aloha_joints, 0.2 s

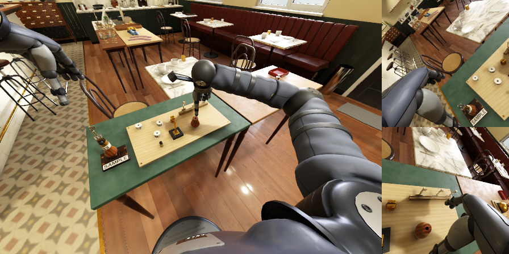R joints 83 43 -74 108 53 -99 83, 567 -196 965, -3 3 -100, 91 -42 -4, 96, tips 15 -12 123, 24 105 124, 6 106 125, -10 40 66, -21 39 60. L joints 115 46 -74 112 85 -100 64, 482 171 1174, 0 0 -100, -100 0 0, 96, tips 15 12 123, 21 -106 124, 4 -106 125, -13 -107 122, -28 -104 102. Torso joints 627. Base. Camera 126 -23 1337, 64 -20 -74, -30 -95 0
[2.013, 0.809, -1.291, 1.947, 1.488, -1.744, 1.111, 1.00, 0.015, 0.012, 0.123, 0.021, -0.106, 0.124, 0.004, -0.106, 0.125, -0.013, -0.107, 0.122, -0.028, -0.104, 0.102, 1.442, 0.752, -1.290, 1.891, 0.927, -1.726, 1.442, 1.00, 0.015, -0.012, 0.123, 0.024, 0.105, 0.124, 0.006, 0.106, 0.125, -0.010, 0.040, 0.066, -0.021, 0.039, 0.060, 0.627, 0.000, 0.000, 0.000]

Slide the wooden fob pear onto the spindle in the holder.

[2.006, 0.814, -1.295, 1.958, 1.482, -1.738, 1.117, 1.00, 0.015, 0.012, 0.123, 0.021, -0.106, 0.124, 0.004, -0.106, 0.125, -0.013, -0.107, 0.122, -0.028, -0.104, 0.102, 1.470, 0.732, -1.352, 1.906, 0.903, -1.721, 1.497, 1.00, 0.015, -0.012, 0.123, 0.024, 0.105, 0.124, 0.006, 0.106, 0.125, -0.010, 0.040, 0.066, -0.021, 0.039, 0.060, 0.631, 0.000, 0.000, 0.000]
